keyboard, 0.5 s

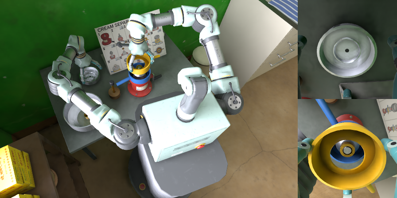R -30 803 668, 0 100 0, 53 0 85, 119, tips 0 -68 147, 59 34 147, -57 33 147. L -352 986 733, 1 100 0, -78 0 63, 142, tips 0 82 147, 71 -41 146, -71 -41 147. Base. Camera 1055, 3 88 48, 100 -3 0

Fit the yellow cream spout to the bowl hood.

R> d2 f13 w1 k1 x15
